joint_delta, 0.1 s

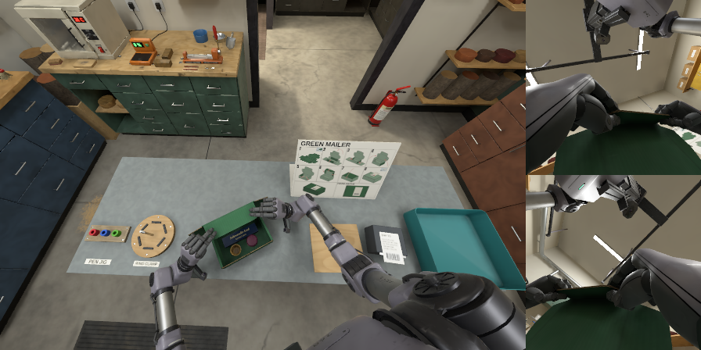R joints -2 10 77 145 -89 -125, 391 -78 195, 43 90 10, -21 -1 98, 0, tips 13 40 123, 21 51 125, 5 54 125, -12 43 56, -28 40 51. L joints -2 11 76 145 -90 -125, 391 81 195, 43 -90 10, 21 -1 -98, 0, tips 13 -40 124, 21 -51 124, 5 -54 126, -12 -43 56, -28 -40 51. Torso joints 604. Base. Camera 217 -29 838, 41 -21 -89, -46 -89 0

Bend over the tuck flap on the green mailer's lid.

R477507537498542542500t504528486i498481490m500482490r500500500l500500500 L474507544498548542500t506469484i499515493m500520489r500500500l500500500 B500500500
